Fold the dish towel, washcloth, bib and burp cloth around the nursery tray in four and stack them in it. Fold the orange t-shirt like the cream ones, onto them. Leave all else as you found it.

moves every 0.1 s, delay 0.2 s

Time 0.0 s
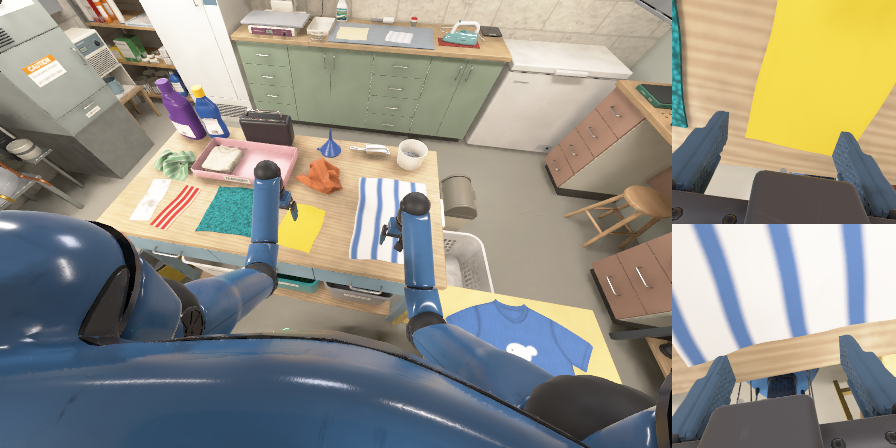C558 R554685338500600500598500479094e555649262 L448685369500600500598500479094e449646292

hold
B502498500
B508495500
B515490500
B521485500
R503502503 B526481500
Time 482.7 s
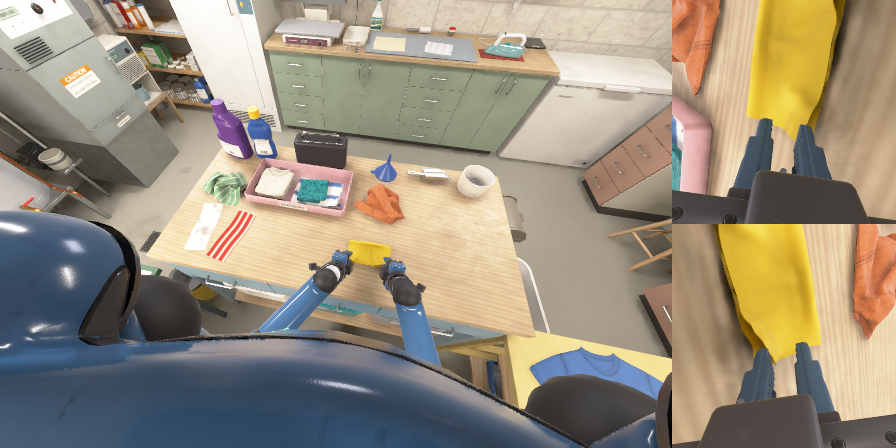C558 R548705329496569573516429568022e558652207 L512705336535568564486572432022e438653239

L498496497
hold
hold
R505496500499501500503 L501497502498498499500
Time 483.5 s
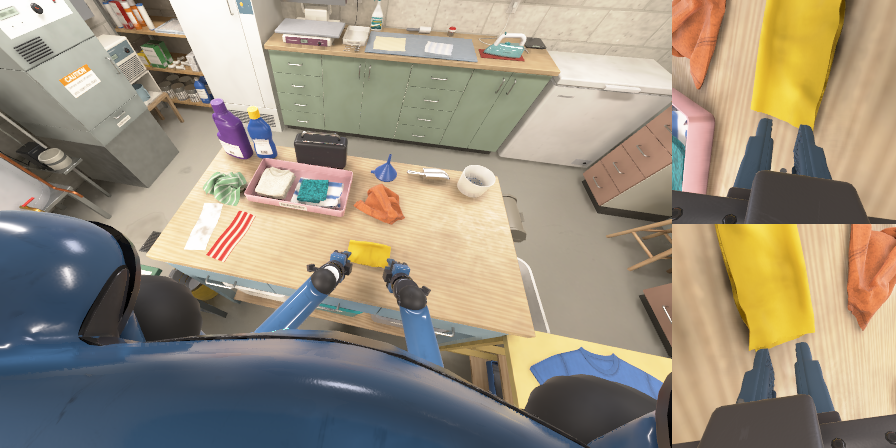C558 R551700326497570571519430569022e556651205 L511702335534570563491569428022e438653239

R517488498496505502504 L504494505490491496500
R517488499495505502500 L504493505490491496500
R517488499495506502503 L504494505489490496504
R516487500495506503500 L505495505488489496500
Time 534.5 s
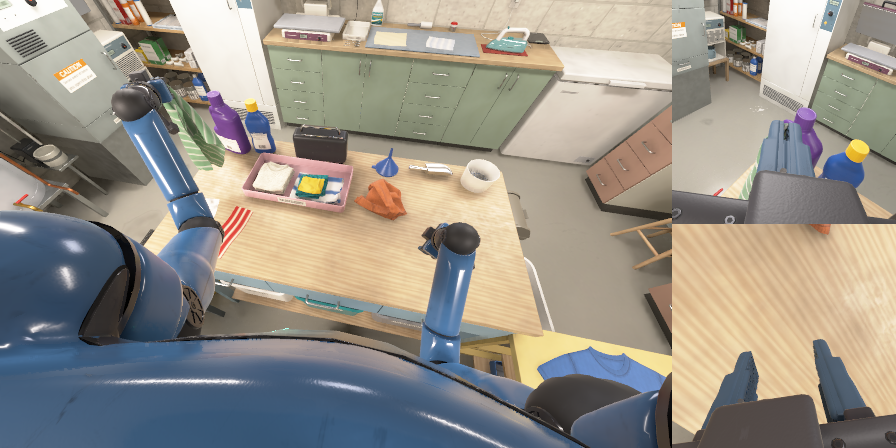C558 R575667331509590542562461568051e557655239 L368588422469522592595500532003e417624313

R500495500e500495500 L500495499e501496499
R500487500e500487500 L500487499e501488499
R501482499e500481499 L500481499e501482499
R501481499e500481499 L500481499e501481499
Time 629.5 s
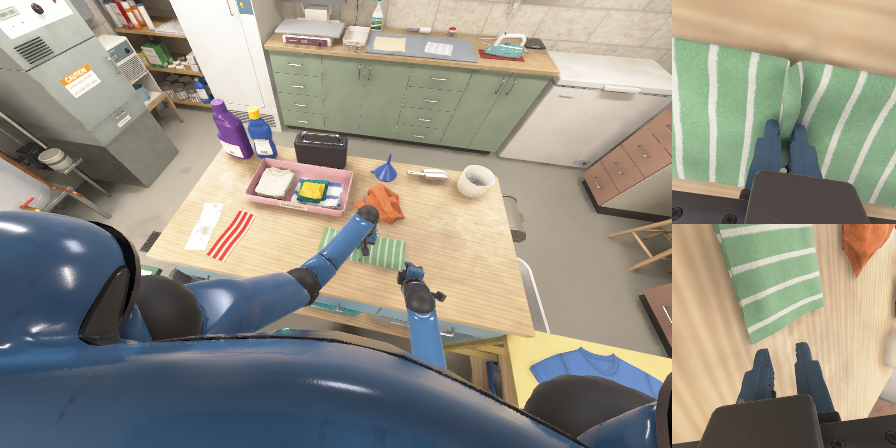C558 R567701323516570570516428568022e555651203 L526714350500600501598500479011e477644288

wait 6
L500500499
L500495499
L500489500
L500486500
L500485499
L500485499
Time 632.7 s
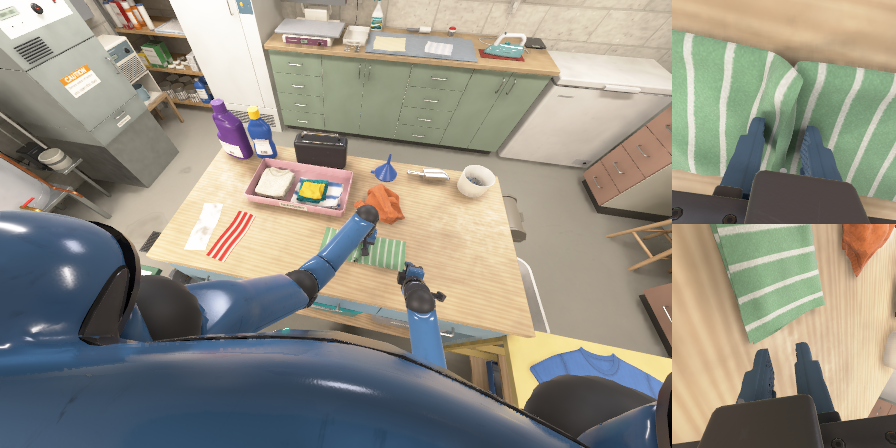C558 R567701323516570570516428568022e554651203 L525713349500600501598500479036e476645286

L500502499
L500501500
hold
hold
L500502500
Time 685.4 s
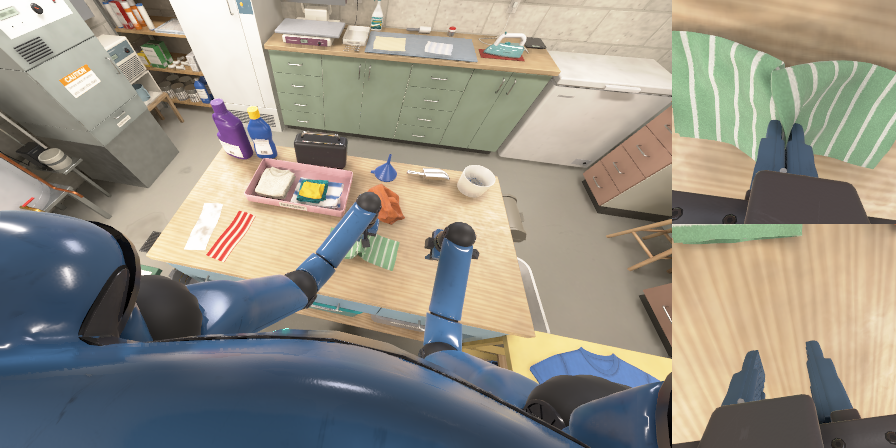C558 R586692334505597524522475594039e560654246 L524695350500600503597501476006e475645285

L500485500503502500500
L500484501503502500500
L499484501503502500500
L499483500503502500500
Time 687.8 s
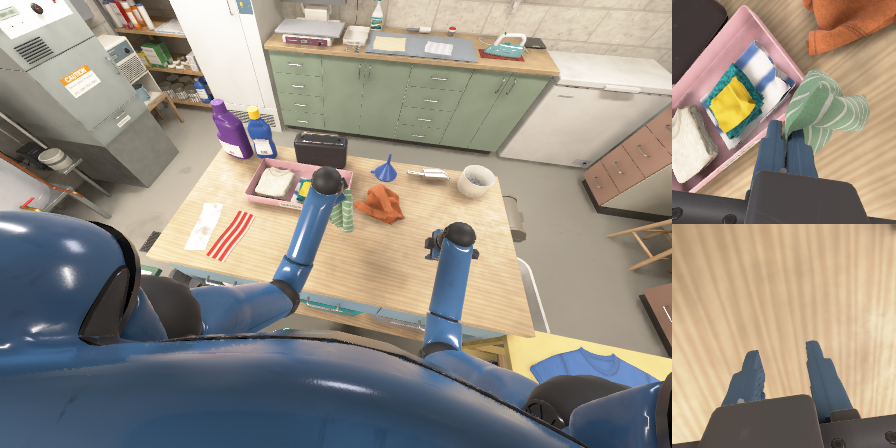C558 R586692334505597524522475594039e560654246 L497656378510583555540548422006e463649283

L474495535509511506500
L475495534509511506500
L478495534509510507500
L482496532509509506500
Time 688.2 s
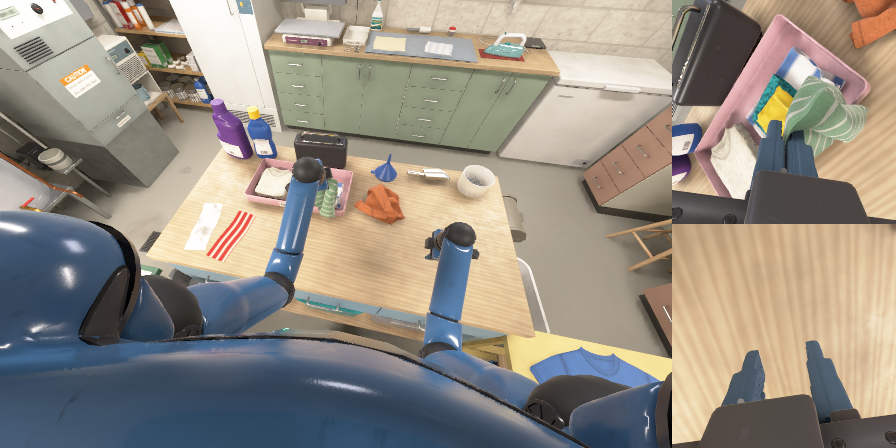C558 R586692334505597524522475594039e560654246 L484653395513575565519562424006e460647288

L486497530508508505500
L489498528508507505500
L492499527507506504500
L493500526507504503500
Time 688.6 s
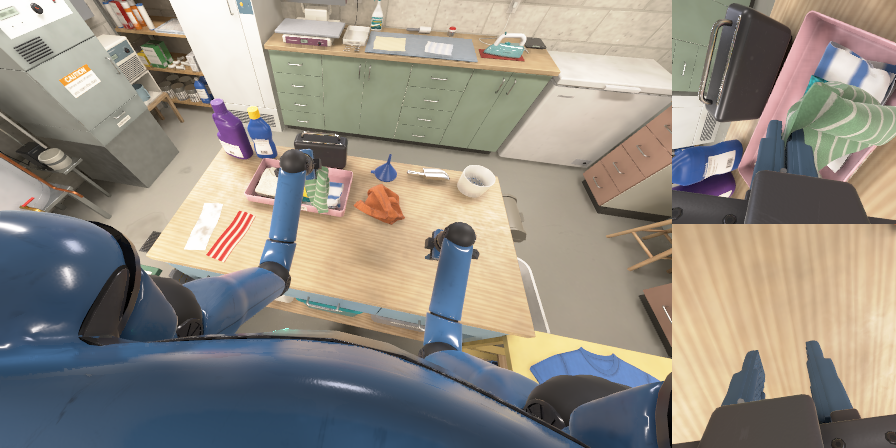C558 R586692334505597524522475594039e560654246 L479652407515569571506571430006e457645294

L494501525506503503500
L495501524506503503500
L496502524506503503500
L497503523505503503500
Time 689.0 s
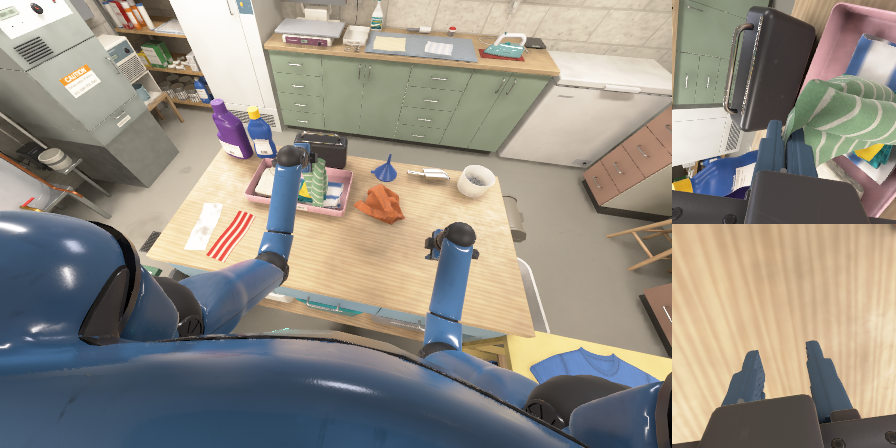C558 R586692334505597524522475594039e560654246 L475653420516562576497578437006e456642299

L497502522505502502500
L498502520505502502500
L500503519504502502500
L500503518504502502500
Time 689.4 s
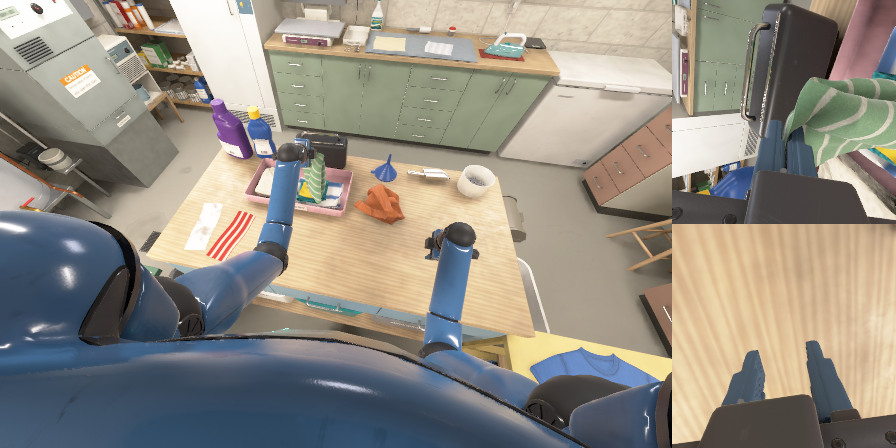C558 R586692334505597524522475594039e560654246 L474654429517558580493581442006e456639304

L501502516504502502500
L501503513503502502500
L501501508
hold
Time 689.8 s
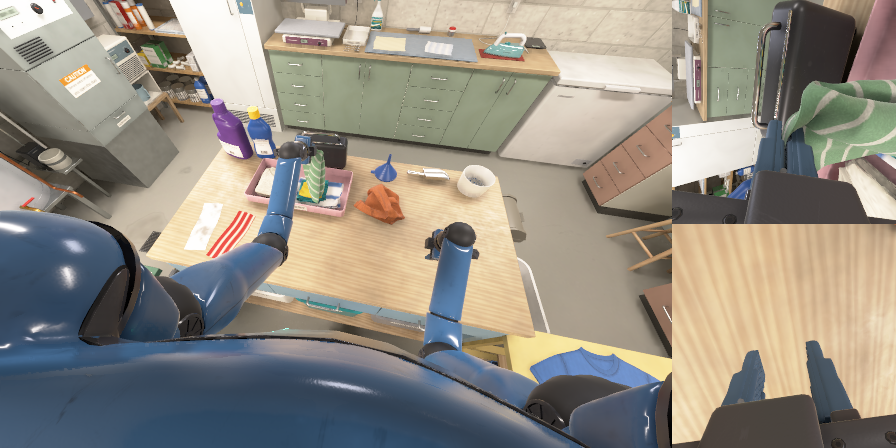C558 R586692334505597524522475594039e560654246 L475656436518555582488584447006e456635309

L500499499501500500500
L500499499
hold
hold
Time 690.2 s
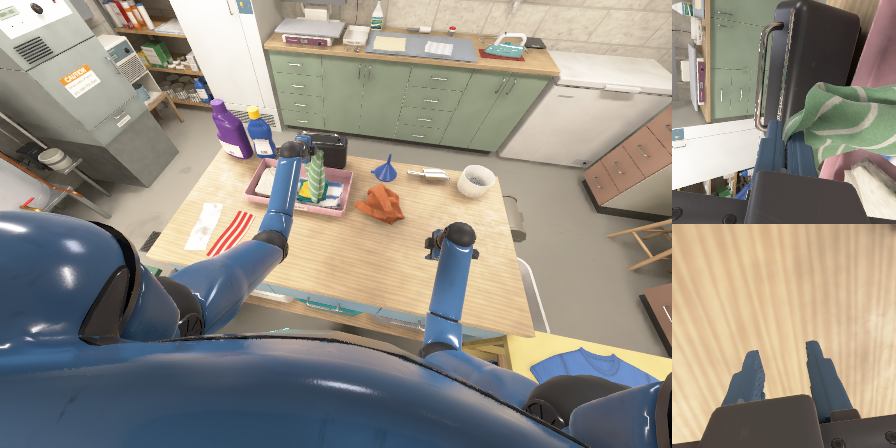C558 R586692334505597524522475594039e560654246 L475656437518554582488584448006e456635310

hold
hold
hold
hold
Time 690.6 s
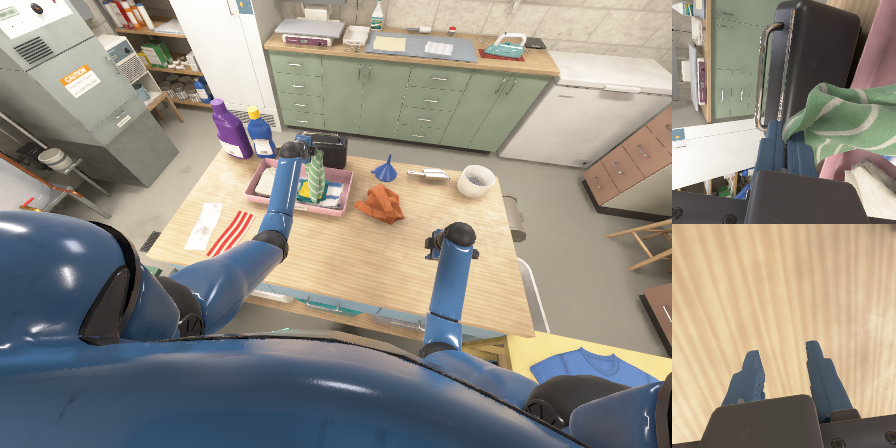C558 R586692334505597524522475594039e560654246 L475656437518554582488584447006e456635309

hold
hold
hold
hold
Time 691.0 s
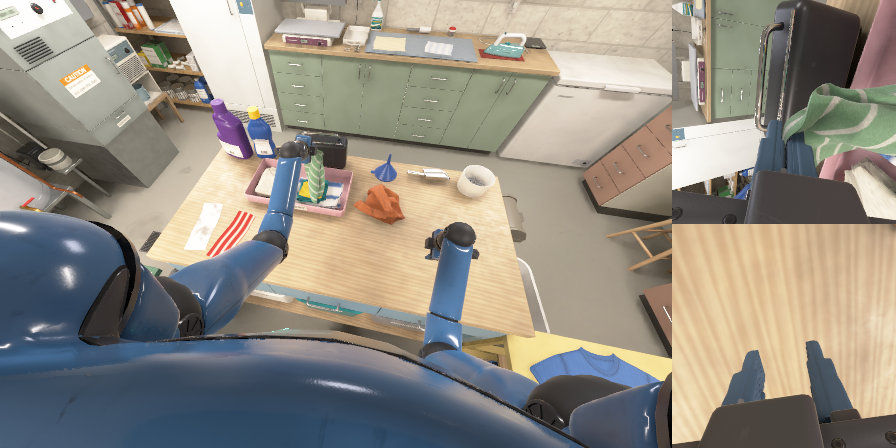C558 R586692334505597524522475594039e560654246 L475656437518554582488584447006e456635310

hold
hold
hold
hold
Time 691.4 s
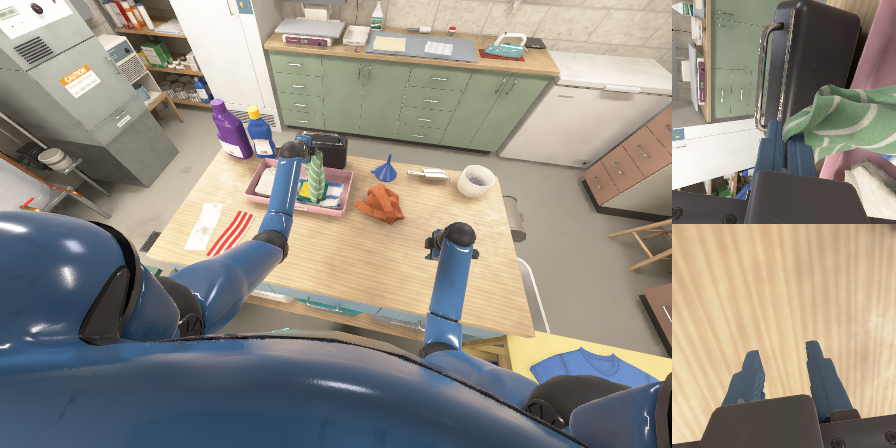C558 R586692334505597524522475594039e560654246 L475656437518554582488584447006e456635309

hold
hold
hold
hold
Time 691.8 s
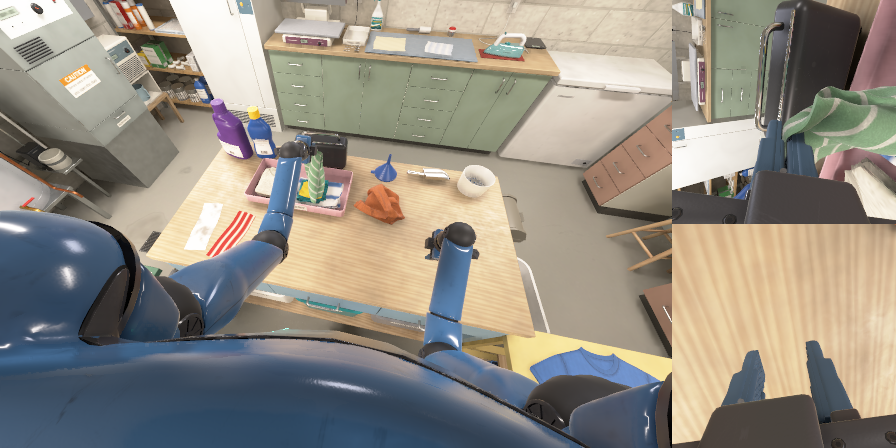C558 R586692334505597524522475594039e560654246 L475656437518554582488584447006e456635309

hold
hold
hold
hold
hold
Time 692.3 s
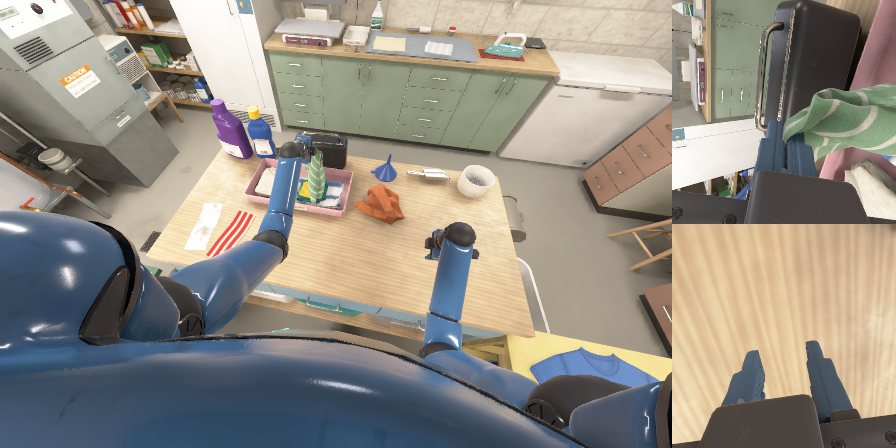C558 R586692334505597524522475594039e560654246 L475656437518554582488584448006e456635310

hold
hold
hold
hold
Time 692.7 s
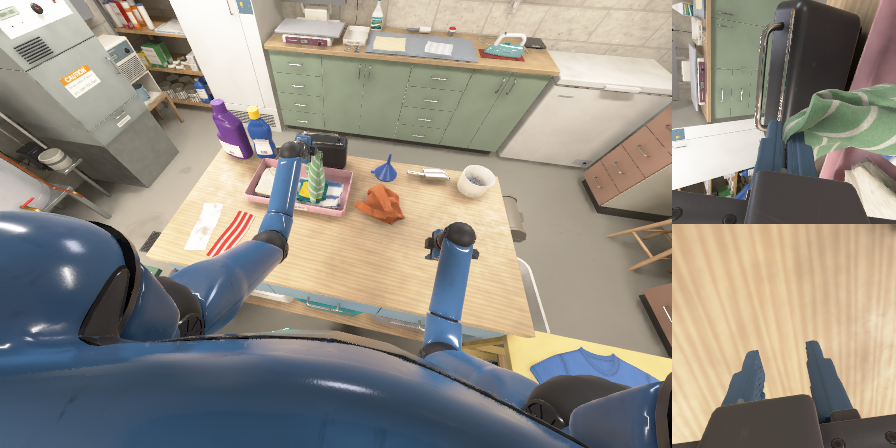C558 R586692334505597524522475594039e560654246 L475656437518554582488584448006e456635309

hold
hold
hold
hold
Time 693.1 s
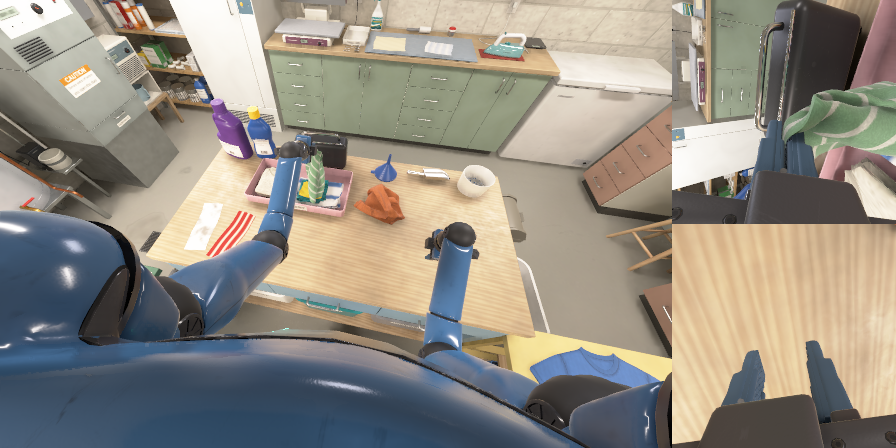C558 R586692334505597524522475594039e560654246 L475656437518554582488584448006e456635310

hold
L500491500501500500500
L500483500502500499500
L500480499502500499500
L500479499503500499500
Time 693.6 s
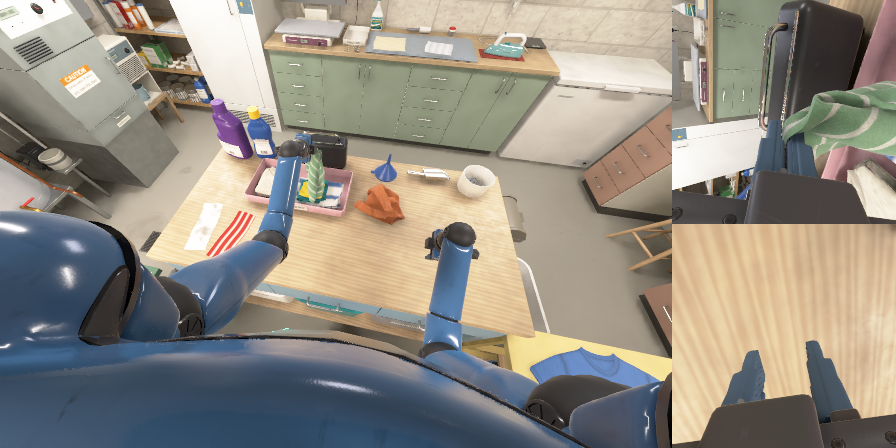C558 R586692334505597524522475594039e560654246 L475652437518553583488585449006e456635309

L501477499503500499500
L501477498503500500500
L501475497504500500500
L501475496504500499500
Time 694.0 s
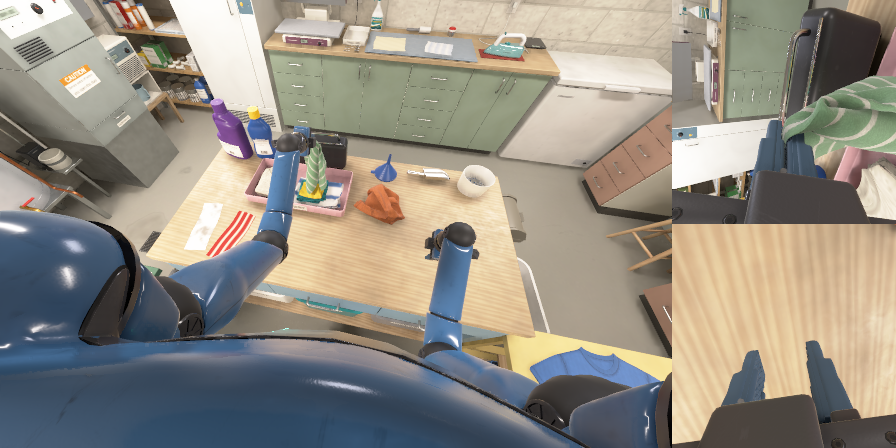C558 R586692334505597524522475594039e560654246 L475643436518549585489587453006e456635309

L502475495503500499500
L503475493503500499500
L505474488504500499500
L507474483504500499500
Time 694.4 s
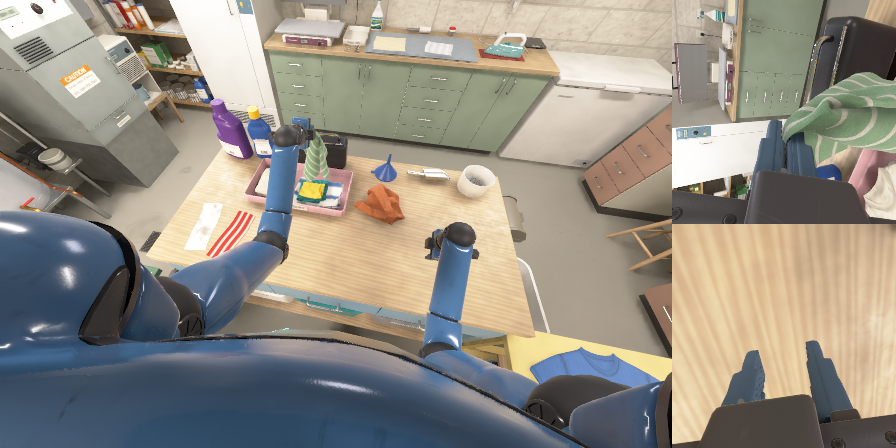C558 R586692334505597524522475594039e560654246 L476630433519543588490590458006e456635309

L509474479504500499500
L511477475504501499500
L513482474503501499500
L513487475503500499500
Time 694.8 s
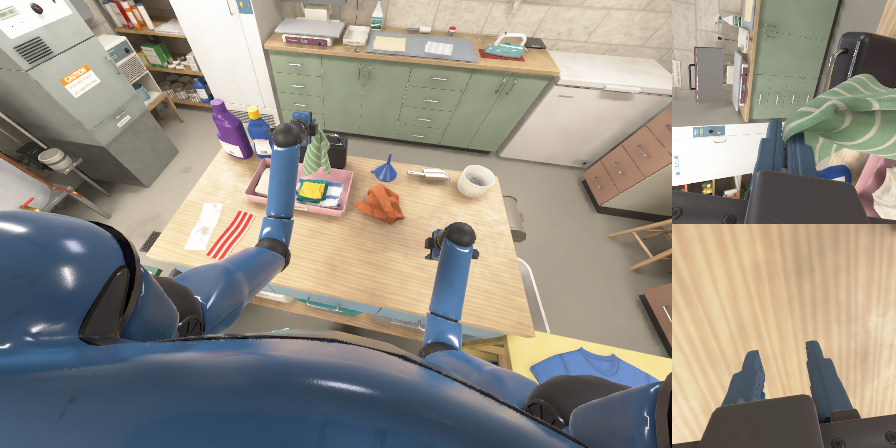C558 R586692334505597524522475594039e560654246 L480621425520538590491592463006e458639304

L513491476501501500500
L514494476499502500500
L515495476499502499500
L516495475500502498500
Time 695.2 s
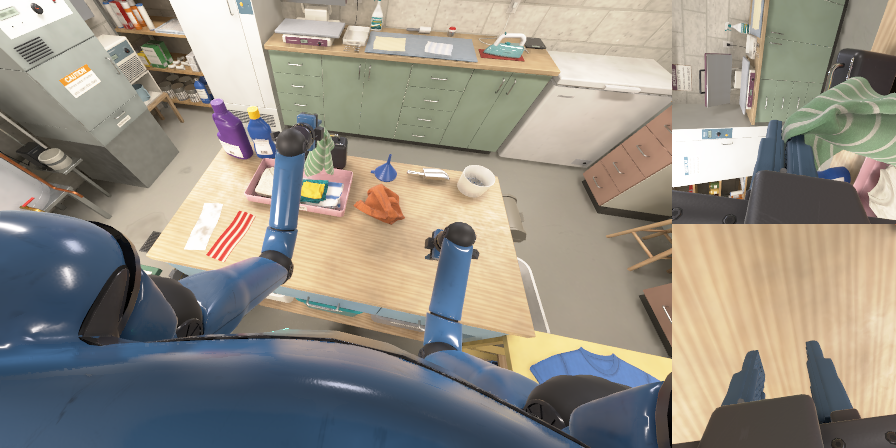C558 R586692334505597524522475594039e560654246 L486616414522538590491593463006e460642298

L516495474500502498500
L517496474500502499500
L517497475500502499500
L518498475499502499500
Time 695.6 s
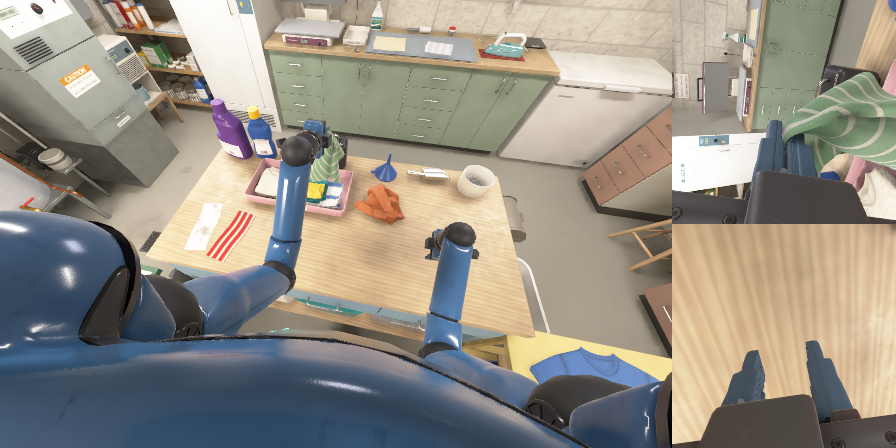C558 R586692334505597524522475594039e560654246 L493614402525537589491593464006e462645292

L519497475499502499500
L518497475499502499500
L518498475499502500500
L518499476499502500500
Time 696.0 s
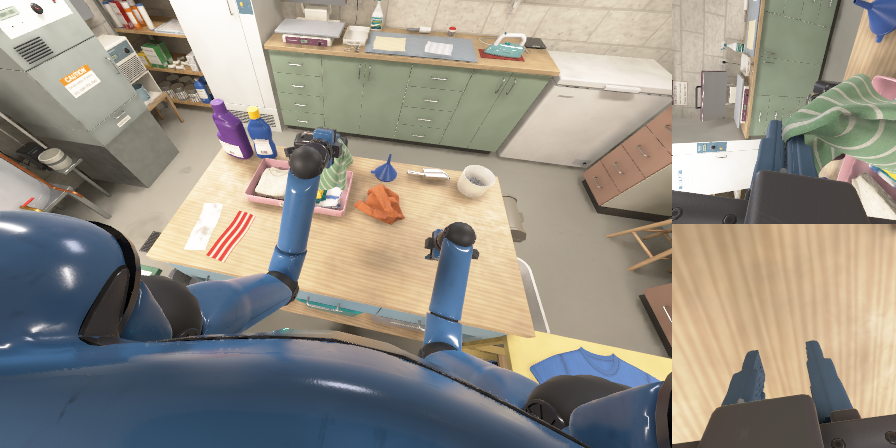C558 R586692334505597524522475594039e560654246 L501613391528538588492592462006e464647287

L518498476499502499500
L518499477499502499500
L517500478499502499500
L516499480500502500500
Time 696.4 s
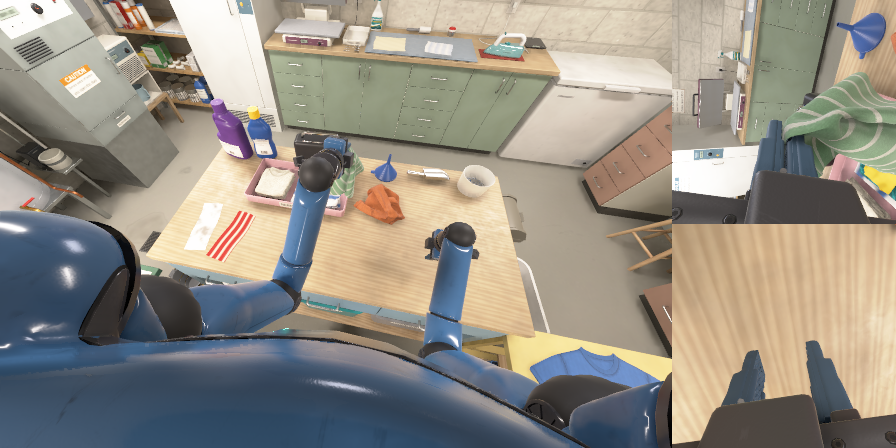C558 R586692334505597524522475594039e560654246 L510613379531539586491592461006e466649282

L516499481500502500500
L515500482
L513500484499501499500
L511499486
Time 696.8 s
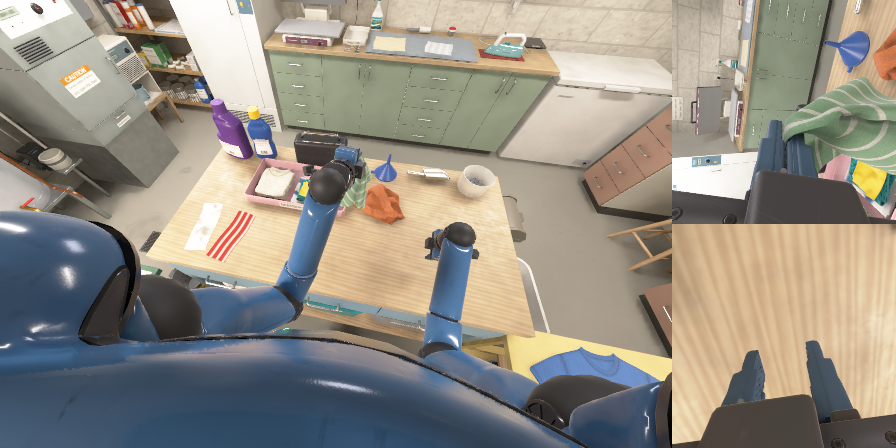C558 R586692334505597524522475594039e560654246 L517613371533540586491592461006e467650278

L507499492500501500500
hold
L500500500
hold
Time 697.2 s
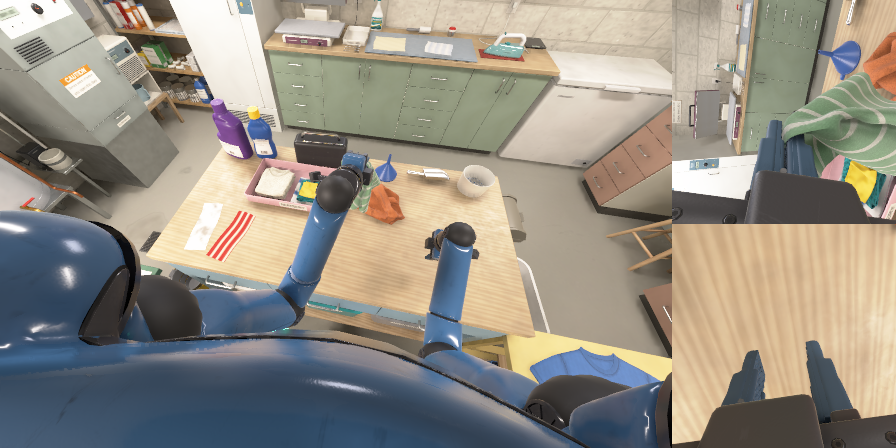C558 R586692334505597524522475594039e560654246 L520613368534540585491591461006e468650277

hold
hold
hold
hold
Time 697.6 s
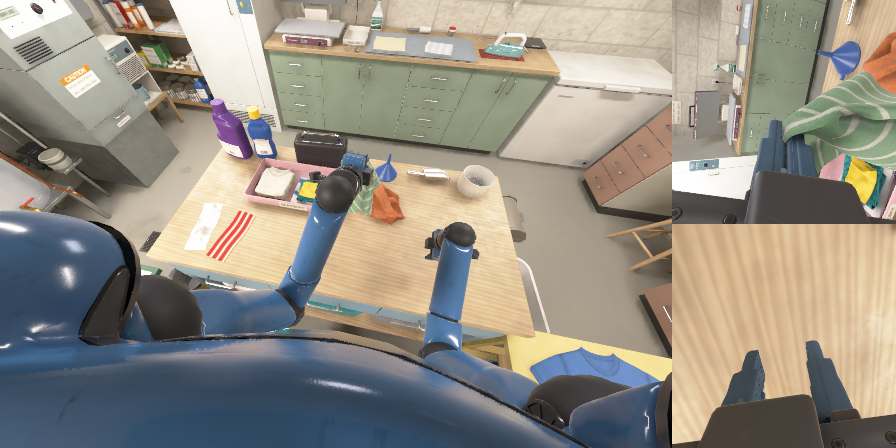C558 R586692334505597524522475594039e560654246 L520613368534540585491591461006e468650276

hold
hold
hold
hold
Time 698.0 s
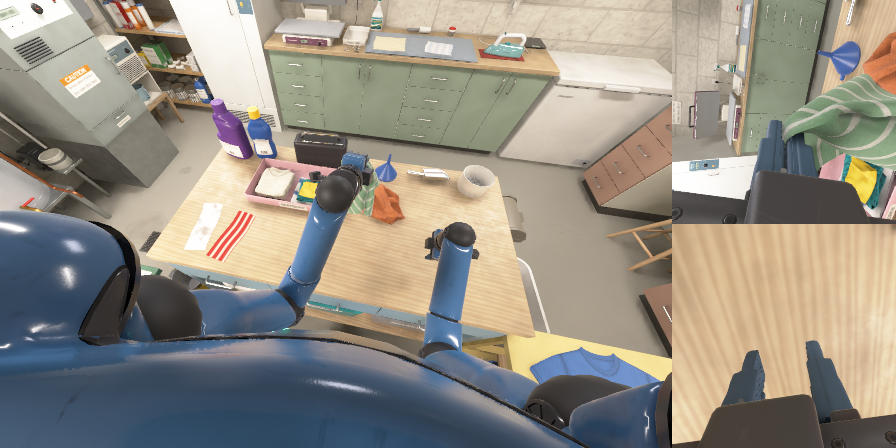C558 R586692334505597524522475594039e560654246 L520613368534540585491591461006e468650276

hold
hold
hold
hold
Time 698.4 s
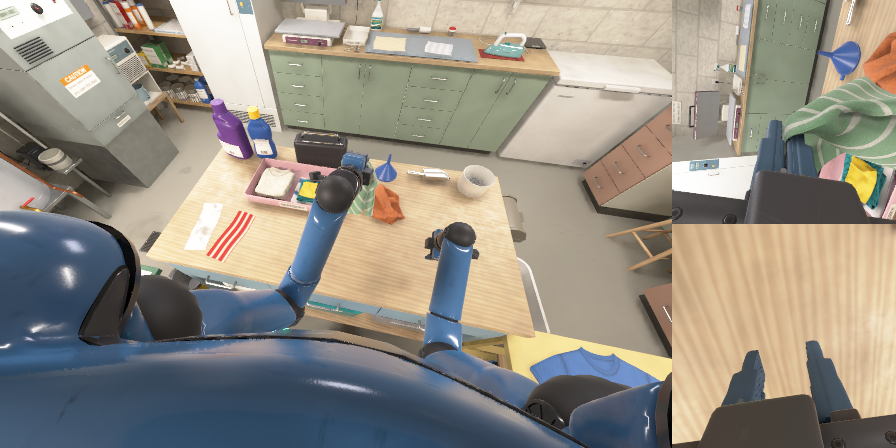C558 R586692334505597524522475594039e560654246 L520613368534540585490591461006e468650276

hold
hold
hold
hold
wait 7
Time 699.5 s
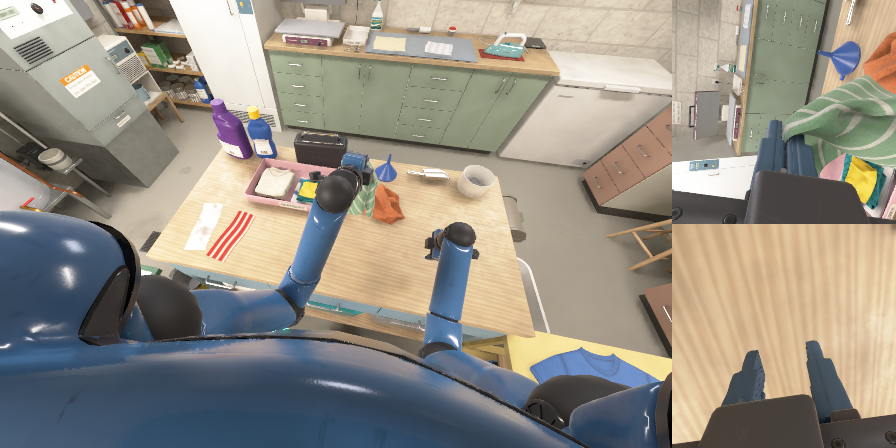C558 R586692334505597524522475594039e560654246 L520613368534540585491591461006e468650276

hold
hold
hold
hold
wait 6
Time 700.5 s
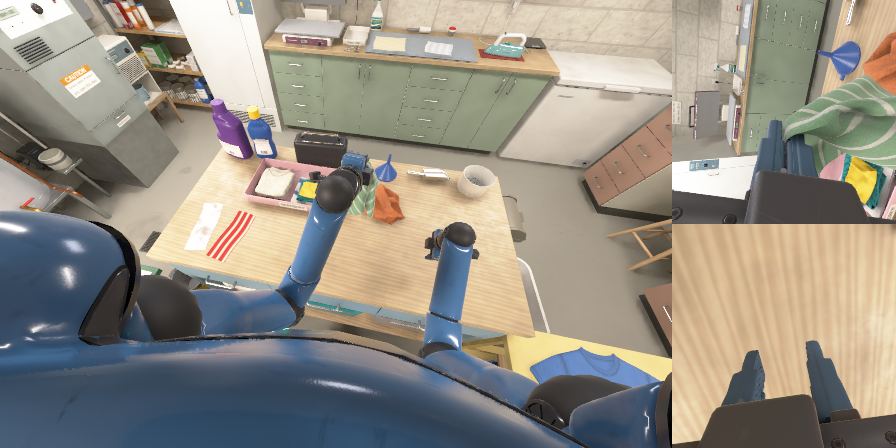C558 R586692334505597524522475594039e560654246 L520613368534540585491591461006e468650276

hold
hold
hold
hold
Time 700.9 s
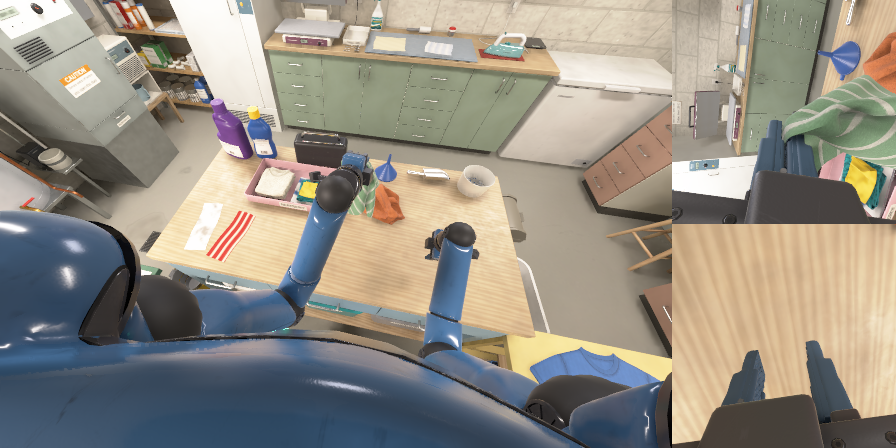C558 R586692334505597524522475594039e560654246 L520613368534540585491591461006e468650276

hold
hold
hold
hold
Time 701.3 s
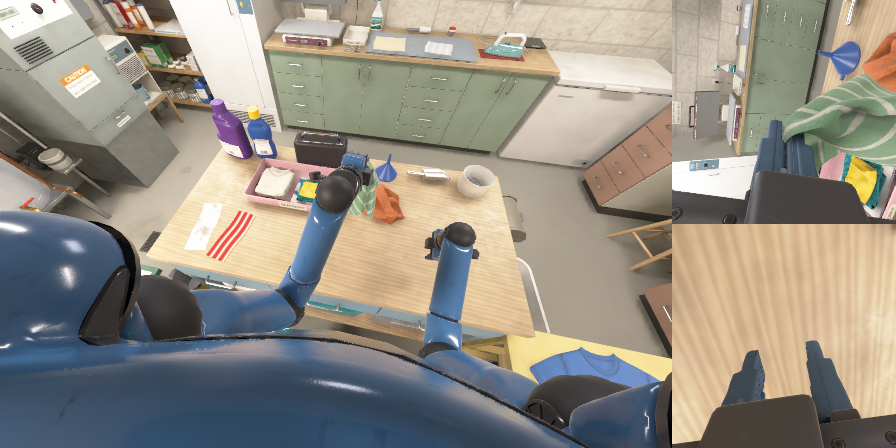C558 R586692334505597524522475594039e560654246 L520613368534540585491592461006e468650276

hold
R498497499501501503500
R495494498503503507500
R493493498504504509500
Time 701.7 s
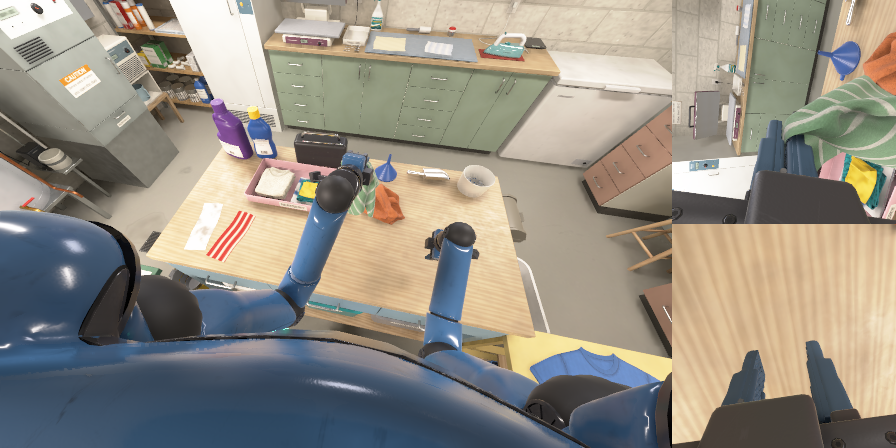C558 R586691334502597526524475594039e560654245 L520613368534540585491591461006e468650276

R492492498505504510500
R490491498505504512500
R489490499505505513500
R488490500506505513500
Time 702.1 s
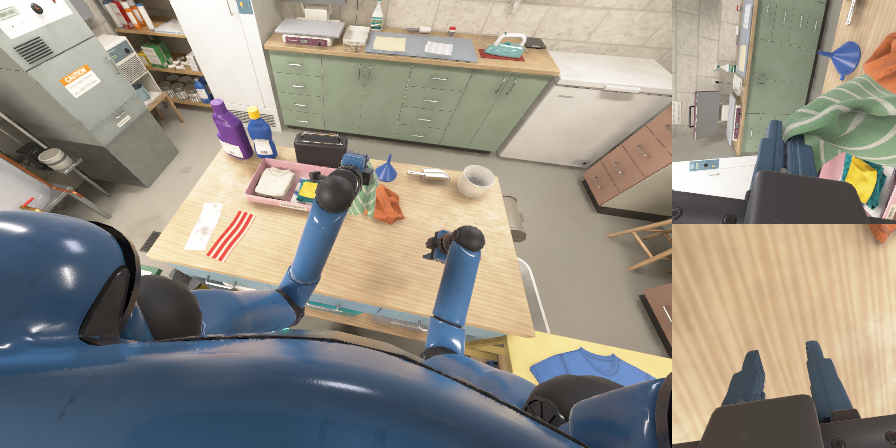C558 R582688334490594532533473590039e560654243 L520613368534540585491592461006e468650276

R487489500507505514500
R486489500506506515500
R485489500506506515500
R484489501507506515500
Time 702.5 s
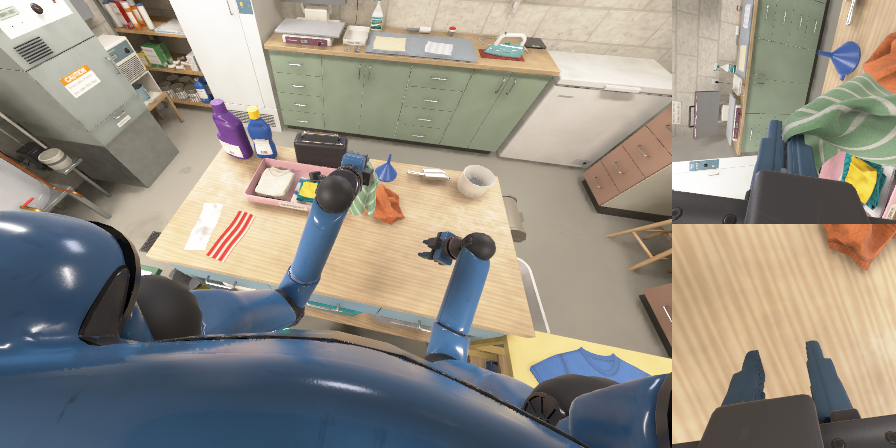C558 R576683334472586543548474583039e560655239 L520613368534540585491591461006e468650276

R484490502507506515503
R484489503506506514500
R483489503506505514500
R482489503507505515500
